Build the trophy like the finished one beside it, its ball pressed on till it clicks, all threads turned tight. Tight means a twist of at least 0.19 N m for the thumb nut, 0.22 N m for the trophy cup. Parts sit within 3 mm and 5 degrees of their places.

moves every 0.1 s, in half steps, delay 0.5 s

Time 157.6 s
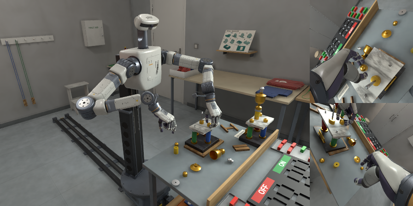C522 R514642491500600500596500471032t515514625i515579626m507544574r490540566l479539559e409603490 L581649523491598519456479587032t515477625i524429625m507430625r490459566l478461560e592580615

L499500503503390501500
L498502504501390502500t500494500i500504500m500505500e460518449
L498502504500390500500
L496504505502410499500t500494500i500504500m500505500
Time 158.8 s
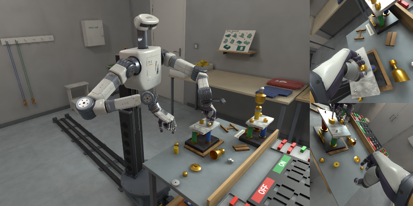C522 R514642491500600500596500471032t515514625i515579626m507544574r490540566l479539559e409603490 L581650523487598484436480426022t515472625i524435625m507435626r490459566l478461560e576588593

L498500497500608500500r500500497l501500497
L499500498500610500500t499485496r500500497l501500497e527484547
L499500498501608502500
L499498498499606503500t498485496r500500497l500500498
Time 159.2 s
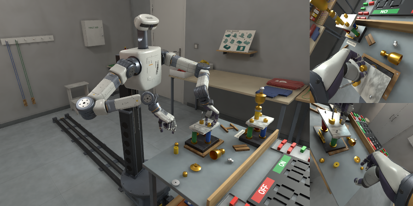C522 R514642491500600500596500471032t515514625i515579626m507544574r490540566l479539559e409603490 L581650522480598498403480488021t516472625i524437626m507436625r490459566l479461560e584585601

L499498498499602503500r500500497l500500498e511488519
L497500499498596501500
L497498499500594500500r500499497l500499498
L497498499501592502500e494512494
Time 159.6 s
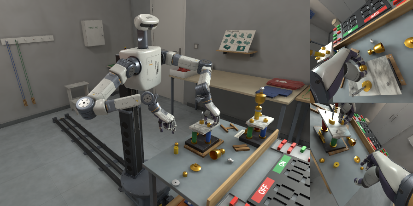C522 R514642491500600500596500471032t515514625i515579626m507544574r490540566l479539559e409603490 L581650522485598514424480562019t517471624i524437625m506436625r490459562l479461556e590581611

L499500498501592502500
L498498501498594501500
L498498501500598500500t497485495r499499499l500499499
L498500501501604502500e471510450
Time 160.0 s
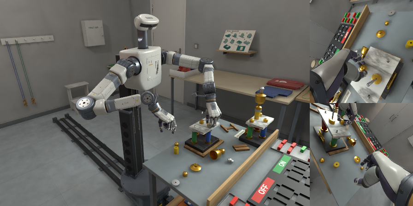C522 R514642491500600500596500471032t515514625i515579626m507544574r490540566l479539559e409603490 L581650522498598521487479597019t517471625i524437625m506436626r490460559l479461553e592579615

L498500501501608502500
L499498503500610500500
L498498501500590500500t498492498i500503499m500505498
L500498500502550499500t500499500i500501500m500501500
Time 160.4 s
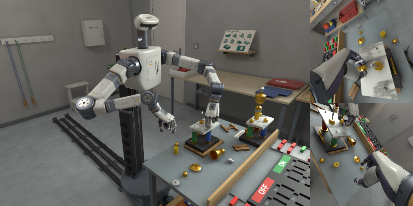C522 R514642491500600500596500471032t515514625i515579626m507544574r490540566l479539559e409603490 L581650522512598518551479583019t517471625i524437625m506436626r490459557l479460552e591583612

L499498498t500502500i500498500m500498500
Lt500504500i500496500m500496500
L500500500t499506500i499494500m500493500r500501502l500501501
Li500494500m500495500r500500504l500501504
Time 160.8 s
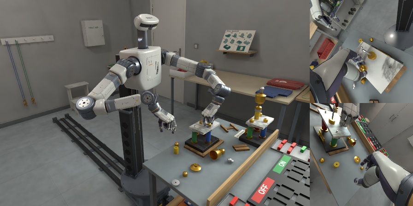C522 R514642491500600500596500471032t515514625i515579626m507544574r490540566l479539559e409603490 L581650523520598504595479524019t516471624i524437625m506436626r490458556l478459551e584585601

Lt499502500i500497500r500501504l501503504
Li500499500r500501507l501501505
Lm501500499r500501505
Lr500500504l500499503
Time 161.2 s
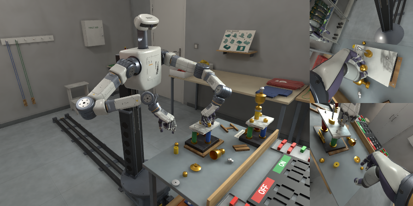C522 R514642491500600500596500471032t515514625i515579626m507544574r490540566l479539559e409603490 L581650522521598500598479503023t517473625i524435625m506434626r490458556l478459551e581584597

L500500500500496500500r500500502l500500502
L499498498500460500500r500500502e518494524
L501496497500418500500l501500501
L503496498501396502500l501500501
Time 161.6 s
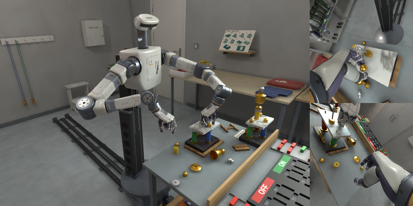C522 R514642491500600500596500471032t515514625i515579626m507544574r490540566l479539559e409603490 L581650522521598501598479503032t516477625i524430625m506430626r490459561l479461555e581584597

L503500498499390503500e536494560
L503500498498392501500
L502500496500398500500
L501498497500402500500
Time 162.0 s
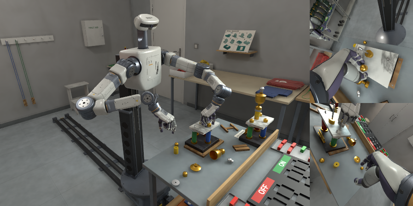C522 R514642491500600500596500471032t515514625i515579626m507544574r490540566l479539559e409603490 L580650522521598503597479514032t516477625i524430625m507430625r490460565l478461558e583584599

L502500499500406500500
L503500501500406500500
L504500500500406500500
L504500500500404500500
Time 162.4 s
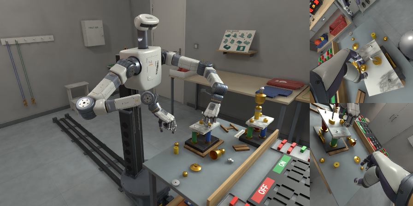C522 R514642491500600500596500471032t515514625i515579626m507544574r490540566l479539559e409603490 L581650522513598517559479578032t516477625i524430625m507430625r490460566l479461559e590582611

L503500501500398500500
L501500502500392500500
L501500502500390500500
L502500503500388500500e475510452
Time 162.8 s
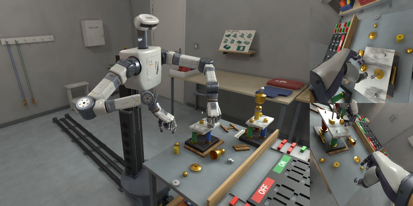C522 R514642491500600500596500471032t515514625i515579626m507544574r490540566l479539559e409603490 L581649522499598521495479598032t516477625i524430625m507430625r490460566l479461559e593578615

L502500503501388502500
L499500503503390501500
L498502504503392501500e463520452
L498502504502390499500t499494499i500505500m500504500
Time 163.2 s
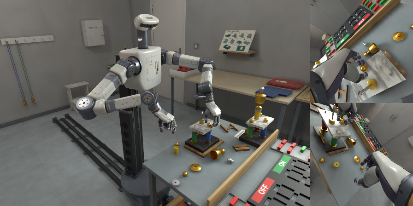C522 R514642491500600500596500471032t515514625i515579626m507544574r490540566l479539559e409603490 L581649522485598515431479570032t516477625i524430625m507430625r490460566l479461559e591578612

L498502504502388499500
L496504505501398502500t500495500i500505500m500504500e463520459
L497504502500436500500t500497500i500505500m500504500
L500502500500484500500t500502500i500505500m500504500
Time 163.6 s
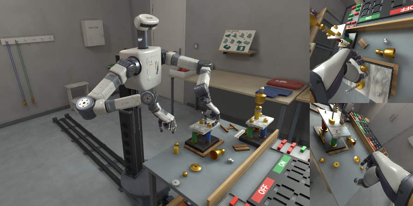C522 R514642491500600500596500471032t515514625i515579626m507544574r490540566l479539559e409603490 L581649522479598499402479498032t516477625i524430625m507430625r490460566l479461559e586581602

L502502499500540500500i500500499m500504500
L503500498500584500500t501495499i499502499m500501499r500500499
L502500496500606500500t501489498i499504499m500503499r500500497l500500498e538476538
L501500495500612500500t501488497i499505499m500503498l501500497
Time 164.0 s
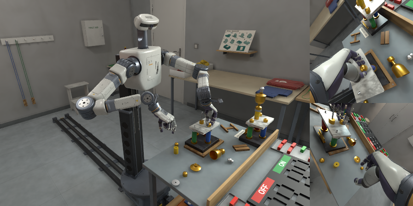C522 R514642491500600500596500471032t515514625i515579626m507544574r490540566l479539559e409603490 L581650523485598485432479429023t515472624i524435625m507433625r490460566l479461559e578586593

L501500497500612500500t500488497r500500497
L501500497498608501500t500488497i499506498m499505498r500500497l501499497e536478551
L501500497498610501500t500487497r500500497
L499500498500608500500r500500497l500500498
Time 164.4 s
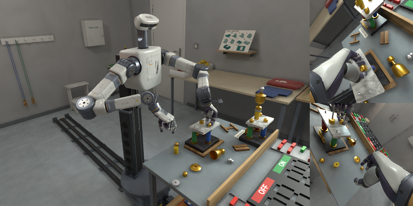C522 R514642491500600500596500471032t515514625i515579626m507544574r490540566l479539559e409603490 L581650523484598487425479437022t515474624i524437625m507436625r490460566l479461559e579585595

L498500497500610500500r500500497l500500498e522490543
L499500498498608501500t499488496i499507498l500500498
L499500498498604501500r500499497l500499498e512492525
L499500498498598501500e507488512
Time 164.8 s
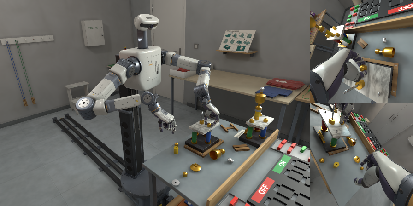C522 R514642491500600500596500471032t515514625i515579626m507544574r490540566l479539559e409603490 L581650522479598505404479520019t516471624i523437625m506436624r490460563l479461556e587580605

L499500498498592501500
L499500498498590501500t499488497r500499499l500499499
L498500501501592502500
L498500501501594502500
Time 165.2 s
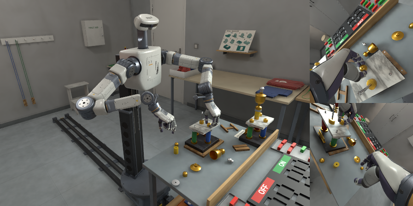C522 R514642491500600500596500471032t515514625i515579626m507544574r490540566l479539559e409603490 L581650522487598517440479577019t516471624i523437625m506436624r490460560l479460554e592578613

L498500501501596502500t498488497r500499499
L498500501498602501500e475518457
L498500501498608501500
L499500503501610502500
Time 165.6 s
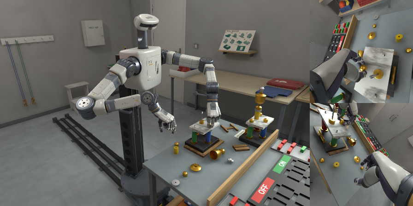C522 R514642491500600500596500471032t515514625i515579626m507544574r490540566l479539559e409603490 L581650522501598521505479598019t515471624i523437625m506437624r490459557l478459552e592578615

L499500503501602502500t499491498i500505499m500503499e460498433
L500500500501564502500t500497499i500502499m500501499
L499500498503526501500t500501500i500499500m500499500
Lt500503500i499497500m500497500
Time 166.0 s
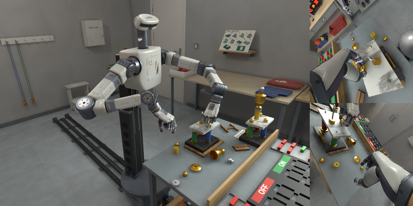C522 R514642491500600500596500471032t515514625i515579626m507544574r490540566l479539559e409603490 L581650523515598516567479572019t515471624i523437625m506437624r490458557l478459551e589583609

Lt500505500i499495500m500495500
L500500500500498500500m500496500
Lt500503500i500497500r500501502l500501501
Lm500498501r500501504l500501504
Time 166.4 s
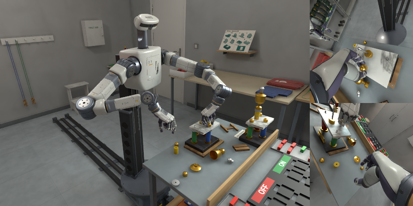C522 R514642491500600500596500471032t515514625i515579626m507544574r490540566l479539559e409603490 L581650523521598500598479505019t515470624i524436625m506436624r490458556l478459551e582583598

L498500501t500501500i501499500l500501503
L498500501500492500500r500501507l501501506
L499498498500456500500m501499500r500501505
L502496496500416500500r500501505e534500552
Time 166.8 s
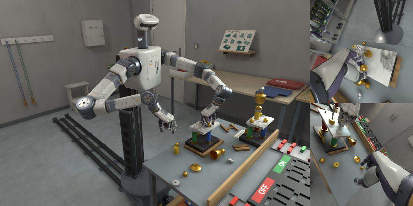C522 R514642491500600500596500471032t515514625i515579626m507544574r490540566l479539559e409603490 L581650522521598501598479502027t515474624i523432625m506433624r490458556l478459551e581583597

L503496498500396500500l500500502
L503498498500390500500e536488555
L501500497501396502500
L501500497498402501500
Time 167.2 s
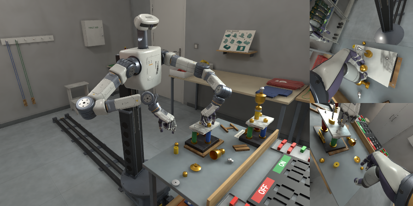C522 R514642491500600500596500471032t515514625i515579626m507544574r490540566l479539559e409603490 L581650523521598501598479505031t515476624i524430625m506430625r490459561l478460555e582583597

L502500496500406500500e518468527
L503500498500408500500
L503500501500408500500e506484506
L503500501500406500500
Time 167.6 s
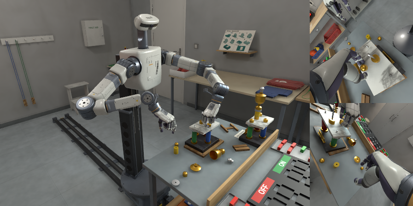C522 R514642491500600500596500471032t515514625i515579626m507544574r490540566l479539559e409603490 L581649522517598513578479558032t515476624i524430625m507429625r490460566l479461559e589583608

L503500501500404500500
L503500501500398500500
L503500501500392500500e487498468
L503500501500392500500
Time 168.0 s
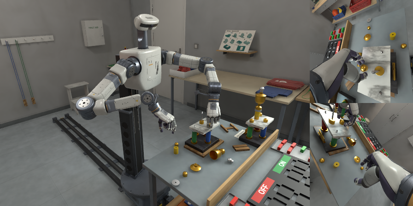C522 R514642491500600500596500471032t515514625i515579626m507544574r490540566l479539559e409603490 L581649522504598521520479596032t515476624i524430625m507429625r490460566l479461559e592577614

L502500503500390500500
L500500504502388499500e470516452
L500500504503390501500
L499500503503390501500e463514447
